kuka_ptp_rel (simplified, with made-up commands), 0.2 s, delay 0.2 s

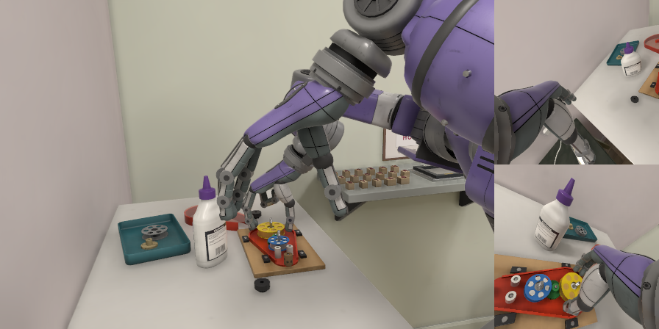R joints 140 35 -105 130 -114 93 -65, 463 -86 938, 0 0 -100, 94 -35 0, 61, tips 15 7 124, 24 83 125, 6 83 126, -11 42 57. L joints -43 105 112 118 91 -89 32, 458 285 1108, 0 0 -100, -98 20 0, 96, tips 15 12 123, 21 -106 124, 4 -106 125, -13 -107 122. Torso joints 348. Base. Camera 491 721 1261, 1 -97 -23, -100 0 -5

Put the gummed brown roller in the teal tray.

R: PTP_REL {A1 0.50, A2 0.11, A3 0.98, A4 -0.20, A5 1.10, A6 0.55, A7 -0.65}
R: GRIP(64.7)
R: SET_ring({ring_x -0.3, ring_y 0.2, ring_z 1.6})
L: PTP_REL {A1 -0.14, A2 -0.11, A3 -0.08, A4 0.10, A5 -0.06, A6 0.16, A7 0.00}
SET_torso({t1 1.0})
